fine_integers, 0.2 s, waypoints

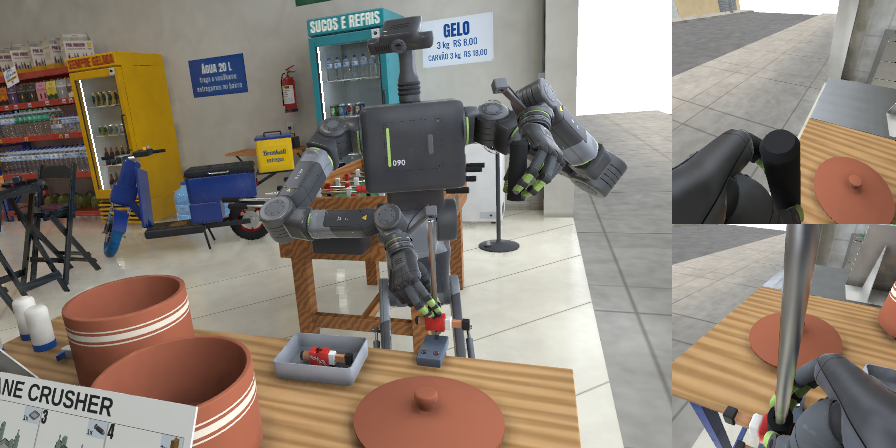R 491 17 97, 14 50 -85, 96 -27 0, 22, tips 15 24 125, 25 60 126, 7 63 126, -10 43 56, -22 42 51. L 540 178 355, 26 -52 -81, -90 -44 0, 23, tips 16 -27 124, 24 -62 126, 7 -66 125, -10 -43 56, -22 -42 51. Base. Camera 1494 -30 556, -96 -14 -25, -12 99 -10
49100,1678,9693,-21826,-16640,-6212,2230,1535,2440,12474,2453,6005,12587,716,6337,12556,-1015,4275,5592,-2183,4177,5074,53951,17772,35474,23047,-14383,7448,2258,1579,-2664,12433,2412,-6216,12613,664,-6629,12482,-988,-4282,5597,-2167,-4159,5114,0,0,0

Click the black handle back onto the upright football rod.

49001,1668,9880,-21735,-16713,-6241,2630,1535,2240,12474,2453,6305,12587,718,6568,12569,-1052,4227,5571,-2140,4177,5062,53271,15890,35240,23048,-14387,7446,728,1801,-4269,12034,2230,-5142,12260,700,-6021,12288,-1000,-4310,5579,-2104,-4087,5182,-14,78,7
